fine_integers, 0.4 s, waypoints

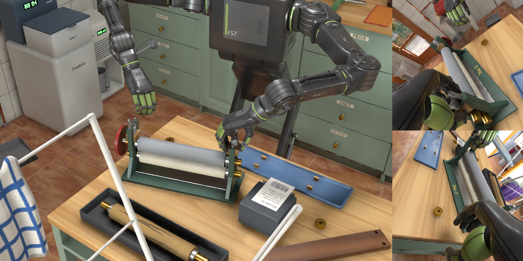R 433 -212 117, 0 -1 -100, 50 86 -1, 42, tips 15 18 124, 21 75 125, 4 75 125, -12 76 122, -28 78 109. L 551 154 160, 11 -3 -99, -10 99 -4, 26, tips 16 -28 124, 21 -69 125, 4 -69 125, -13 -64 122, -28 -66 109. Base. Camera 1578 539 1011, -72 -36 -59, -44 90 0
43272,-21238,11697,-8193,-30319,103,4162,1502,1846,12431,2085,7510,12537,361,7507,12530,-1232,7597,12199,-2770,7822,10922,55107,15373,16038,-1544,30291,-475,2625,1636,-2806,12378,2135,-6949,12489,446,-6913,12493,-1297,-6410,12180,-2766,-6617,10912,0,0,0

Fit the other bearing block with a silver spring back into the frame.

43257,-21239,11713,-8193,-30324,93,4189,1508,1861,12410,2084,7467,12536,360,7489,12531,-1233,7580,12196,-2774,7805,10924,55002,15366,14266,-1535,30222,-418,1219,1637,-3410,12178,2136,-6551,12389,447,-6717,12394,-1297,-6401,12181,-2762,-6603,10910,6,-3,2
